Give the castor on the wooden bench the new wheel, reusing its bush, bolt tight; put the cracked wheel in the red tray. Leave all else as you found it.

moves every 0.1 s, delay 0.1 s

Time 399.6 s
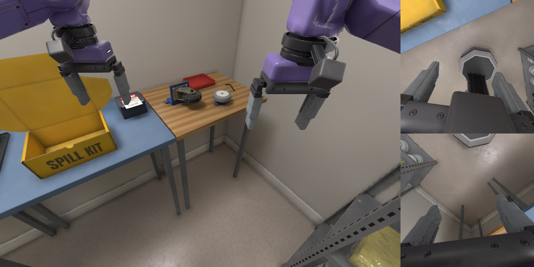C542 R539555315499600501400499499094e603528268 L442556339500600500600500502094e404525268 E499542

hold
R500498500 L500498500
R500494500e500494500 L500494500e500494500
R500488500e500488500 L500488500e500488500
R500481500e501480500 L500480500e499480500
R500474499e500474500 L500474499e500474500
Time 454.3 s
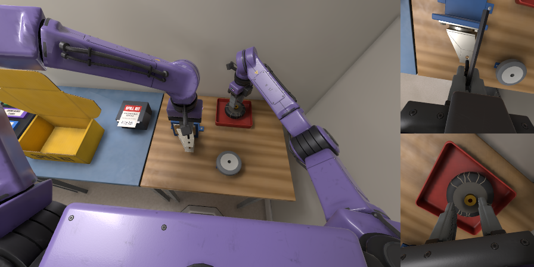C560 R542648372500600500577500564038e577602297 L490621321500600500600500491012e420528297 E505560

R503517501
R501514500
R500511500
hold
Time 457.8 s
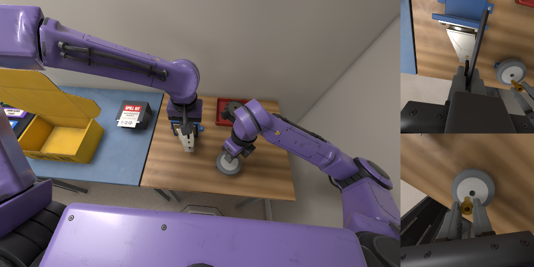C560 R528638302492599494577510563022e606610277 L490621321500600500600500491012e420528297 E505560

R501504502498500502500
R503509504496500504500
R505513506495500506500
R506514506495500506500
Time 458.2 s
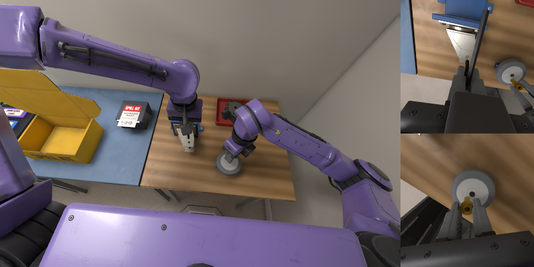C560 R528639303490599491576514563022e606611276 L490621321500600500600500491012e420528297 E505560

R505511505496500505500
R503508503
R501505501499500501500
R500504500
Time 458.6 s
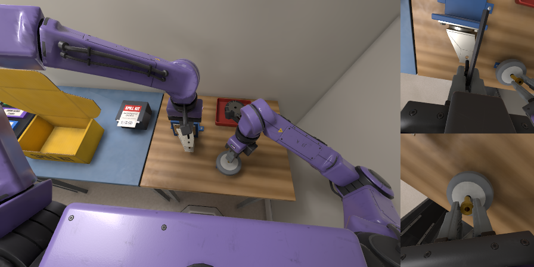C560 R529643305485598487575520562022e607613272 L490621321500600500600500491012e419528297 E505560

hold
R500502500
R501502500
R501502501501500499500
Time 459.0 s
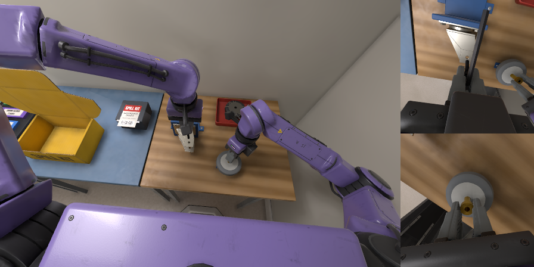C560 R529644305485598487575520562022e607614272 L490621321500600500600500491012e420528297 E505560

R500502500504500496500
R498502498507500492500
R497502497510500489500
R496503497510500488500
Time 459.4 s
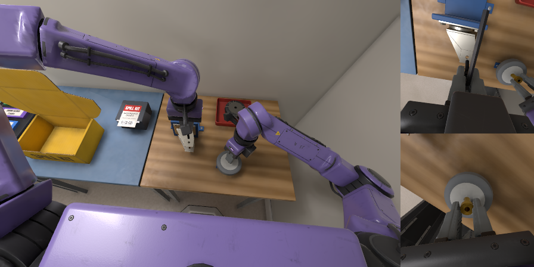C560 R529645305490599491576514563022e607613272 L490621321500600500600500491012e420528297 E505560

R497502498507500491500
hold
hold
hold
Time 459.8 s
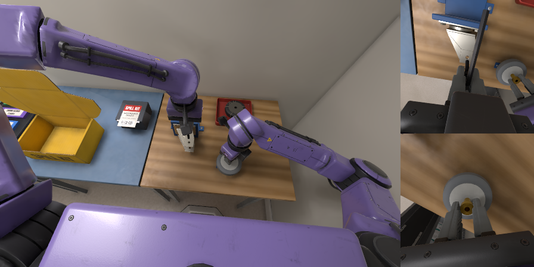C560 R529645304499600499577501564022e606611277 L490621321500600500600500491012e420528297 E505560

hold
R500506500
R500511499
R500516499
R500516499
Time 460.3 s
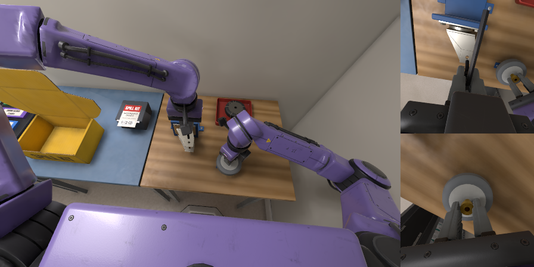C560 R529647304499600499577501564022e605611276 L490621321500600500600500491012e420528297 E505560

R500512500
R500507500500500500519
hold
hold
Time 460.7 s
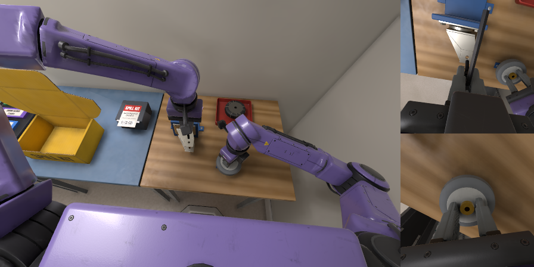C560 R528651304499600499577501564041e605613275 L490621321500600500600500491012e419528297 E505560

hold
hold
hold
R505490502502499498500e502495502
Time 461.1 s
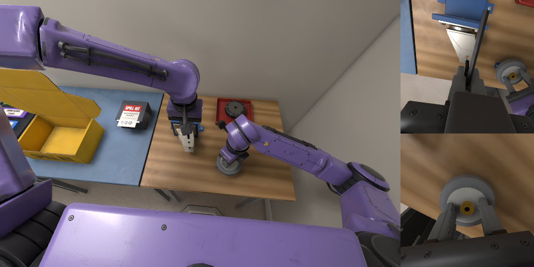C560 R529651304499600499577501564041e606613275 L490621321500600500600500491012e420528297 E505560

R513481505505498495500
R524476511510496491500
R534479515513494488500
R539485518515493485500
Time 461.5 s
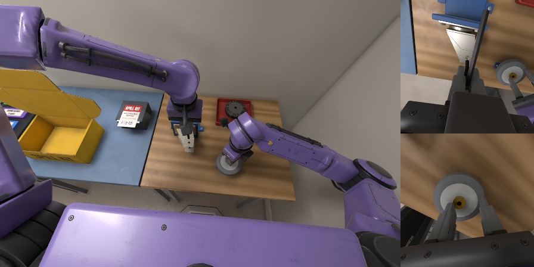C560 R533646306505600505575493565041e607610276 L490621321500600500600500491012e420528297 E505560

R540490519516493484500
R538495519517493483500
R535499518518493483500
R531504514518493483500e511487494
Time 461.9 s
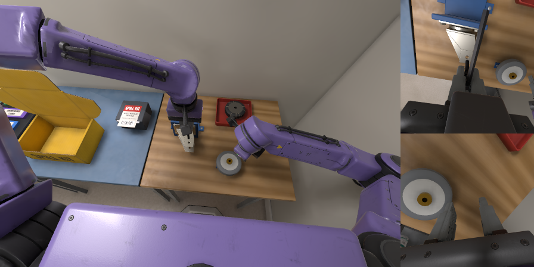C560 R545643312521595524567468568041e613600276 L490621321500600500600500491012e420528297 E505560

R528509511518493484500
R524513506518493484500
R521516502518493485500
R517517497519492486500
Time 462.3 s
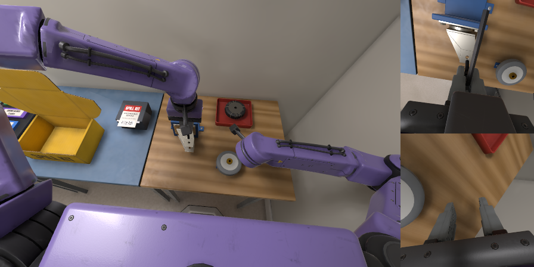C560 R553645315533585541556447564041e617597274 L490621321500600500600500491012e420528297 E505560

R514516493520492487500
R511515489520491488500
R507513485520491489500
R502511482520490490500
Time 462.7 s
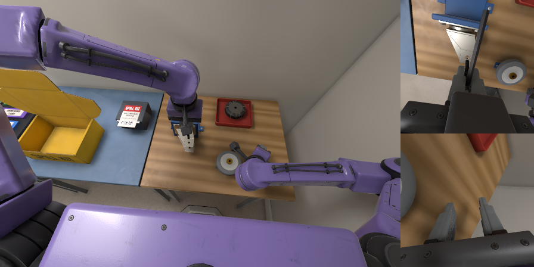C560 R559651314540568561541427555041e618596272 L490621321500600500600500491012e420528297 E505560

R496508479521489491500e490513505
R489504476521488492500e488522501
R483501473521487493500e489533490
R475498470520487493500e491546472
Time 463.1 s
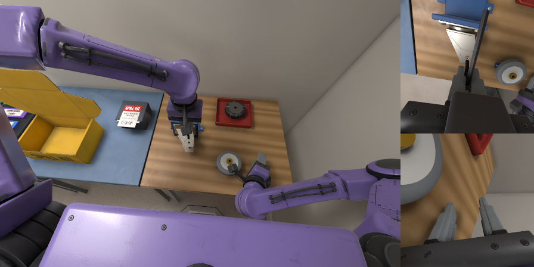C560 R558654307537546581525411539041e616600273 L490621321500600500600500491012e420528297 E505560

R469496467520486493500e492552456
R462494463520486493500e490555443
R457494461519485493500e485551444
R450498463519485492500
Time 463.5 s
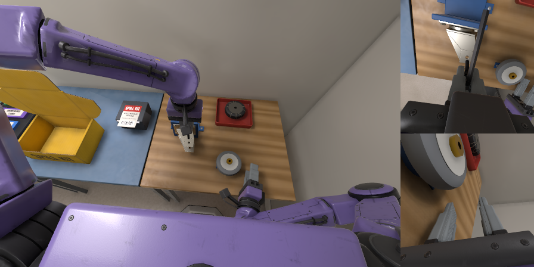C560 R548653296527525593514403522041e613615262 L490621321500600500600500491012e419528297 E505560

R446503467518485491500
R449507475515487492500
R457509482512490493500
R472507491507493496500
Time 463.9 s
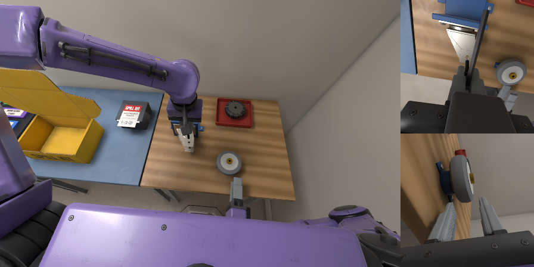C560 R532654286513506599503400505041e605629250 L490621321500600500600500491012e420528297 E505560

hold
hold
hold
hold
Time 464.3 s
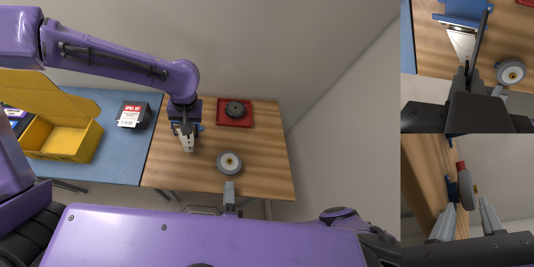C560 R527655284509501600500400501041e600632249 L490621321500600500600500491012e420528297 E505560

R501500508
R502500515501500500500
R502500523
R502500525
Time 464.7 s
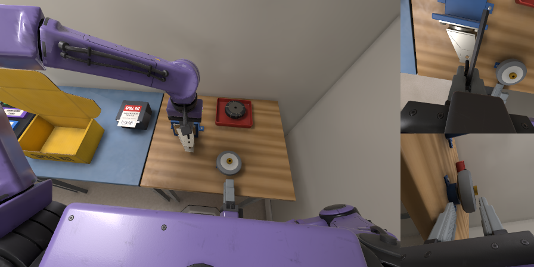C560 R527655287509500600500400500041e600632251 L490621321500600500600500491012e420528297 E505560

R502500525
R502500523500501499500
R502500516
R501499509
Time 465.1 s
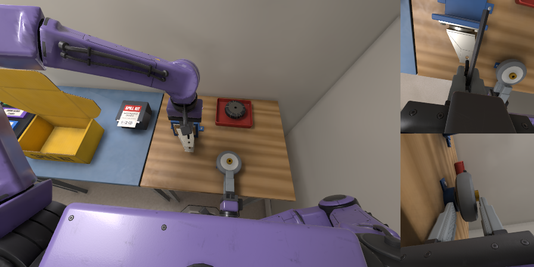C560 R528655295509500600500400500041e600629257 L490621321500600500600500491012e420528297 E505560

R500499503500500500500
R500499501
hold
R500500500500500500460
hold
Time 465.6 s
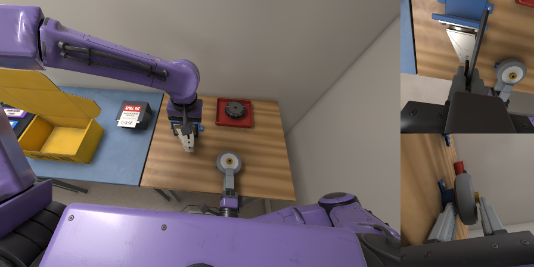C560 R528655296509500600500400500041e600629259 L490621321500600500600500491012e420528297 E505560

hold
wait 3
R498494498
R495488496
R483485495
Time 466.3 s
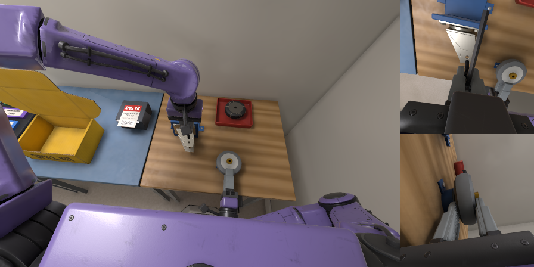C560 R528655296510500600500400500031e600629258 L490621321500600500600500491012e420528297 E505560

R469487494
R452490494
R440492494
R432493493
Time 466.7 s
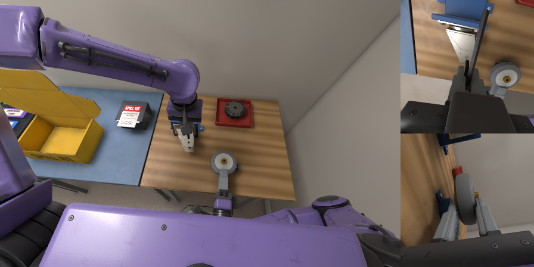C560 R520651295510500600500400500031e594633256 L490621321499600500600501491012e419528297 E505560

R430494494
R436495497
R445495503e448506505
R460496510
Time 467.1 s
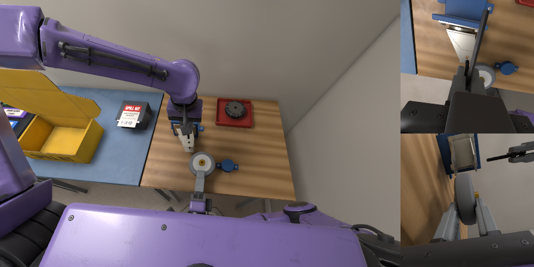C560 R499649293510500599500400500031e575641254 L490621321499600500600500491012e420528297 E505560

R474497517
R487499522
R496499523
R500499517
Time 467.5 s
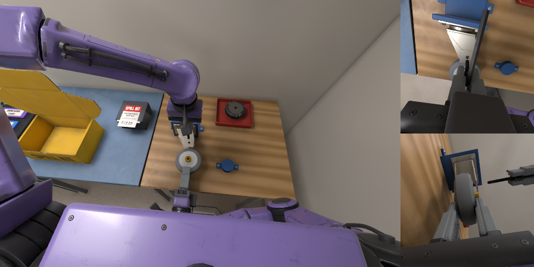C560 R488649297510500600500400500031e565640258 L490621321500600500600500491012e420528297 E505560

hold
hold
hold
hold
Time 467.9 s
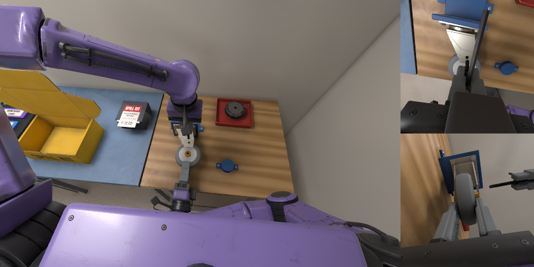C560 R488649301510500600500400500031e565639261 L490621321500600500600500491012e420528297 E505560

R500499504501499500500
R500499507
R500499509
R501500507
R501501505
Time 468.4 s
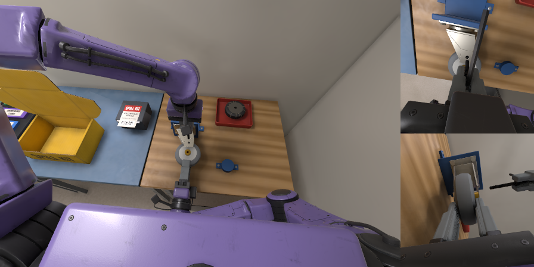C560 R488649303509500600500400500031e565638263 L490621321500600500600500491012e420528297 E505560

R501501503
R501501505
R501500508
R501500513
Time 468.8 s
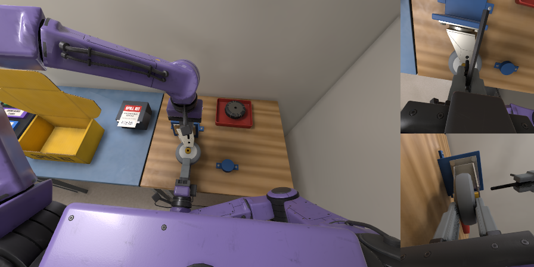C560 R488649305509500600500400500031e565638264 L490621321500600500600500491012e420528297 E505560

R501500516
R501500517
R502500515
R502500512
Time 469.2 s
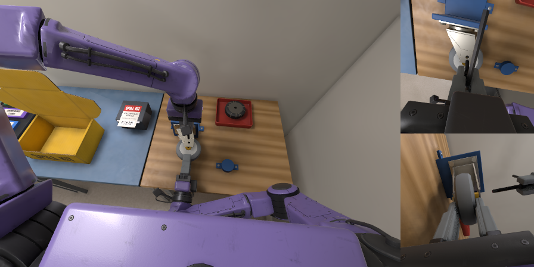C560 R489649309509499600500400499031e566636267 L490621321500600500600500491012e420528297 E505560

R501500508
hold
R500500502
hold
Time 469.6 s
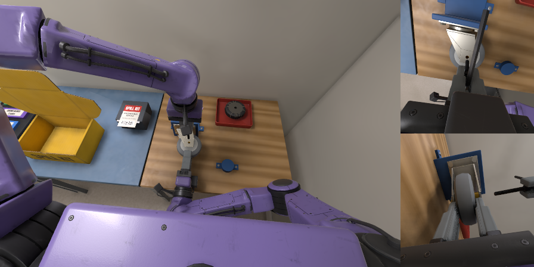C560 R489649312509499600500400499031e566635270 L490621321500600500600500491012e420528297 E505560

hold
hold
R501500501
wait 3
L500505499501501500500
L501510498502501500500
L500515497
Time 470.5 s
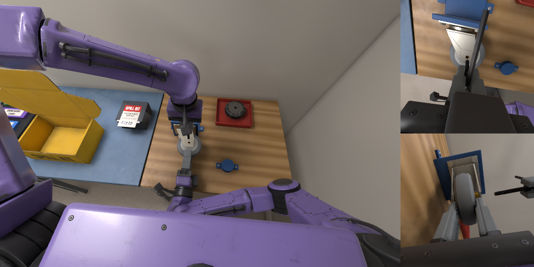C560 R489649312509500600500400500031e566635270 L490621321500600500600500491012e420528297 E505560

L501516497503500500500
L500514498
L500512498
L500509499
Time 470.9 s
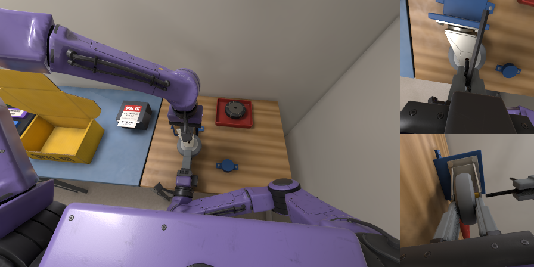C560 R489649312509499600500400500031e566635270 L490626320499600503600501490012e422528298 E505560

L500509500
L500508500
L500508500
hold
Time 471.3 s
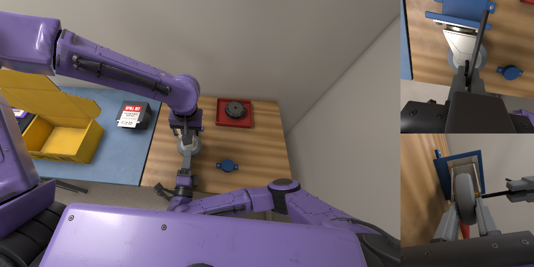C560 R489649312509499600500400500031e566635270 L490629320500600503600501491012e423529299 E505560

hold
L501501500
hold
hold
hold
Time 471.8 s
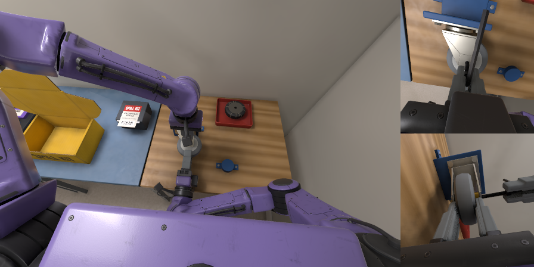C560 R489649312509499600500400499031e566635270 L490631320499600503600501491012e423529299 E505560

L500509500e499507505
L500518500
L500525500
L500526500
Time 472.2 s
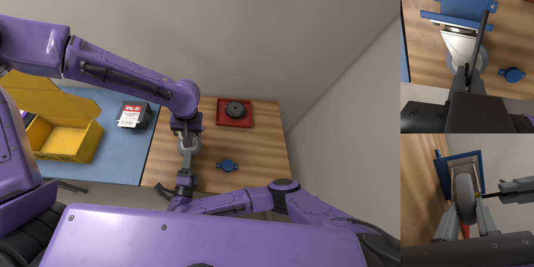C560 R489649312509499600500400499031e566634270 L490634320499600503600501491012e423531301 E505560

L500521500
L500516500500502500500
L500509500500508499500
L500504500500515500500
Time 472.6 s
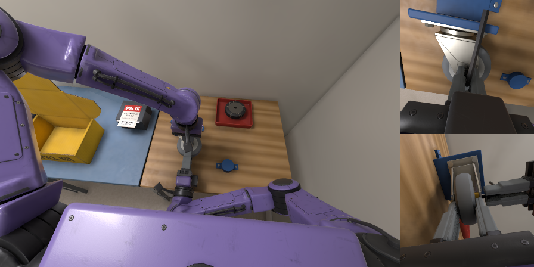C560 R489649312509499600500400500031e566635270 L490641320499600503599501490012e426534303 E505560

L501501500500521500500e491510504
L501501500500524500500
L501501500500525500500
L501501500500524500500
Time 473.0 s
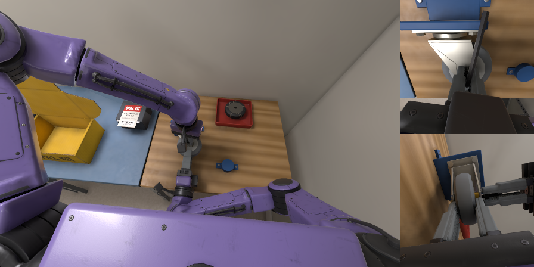C560 R489649312509499600500400499031e566635270 L490641320500600503595501468012e424536304 E505560

L501501500500518500500
hold
hold
hold
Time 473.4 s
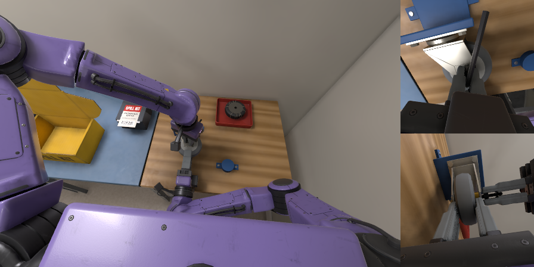C560 R489649313509499600500400499031e566635270 L490641320501600503588501452012e422538305 E505560

hold
R500500501500500501518 L500501500500500500540
L500501500500500500540
L500501500500500500540
R500500500500500500500 L500500500500500500540
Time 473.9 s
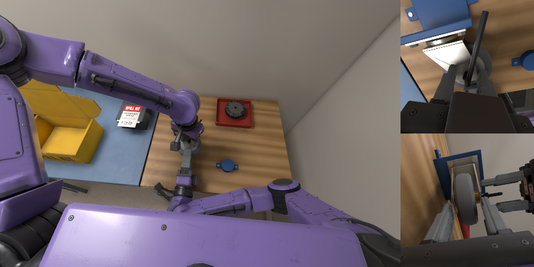C560 R489649313509500600500400499049e566634270 L490641320501600503587501451052e422539305 E505560

L500499500500500500531
hold
R500500497 L502498500
R499500485 L512490502498500500500
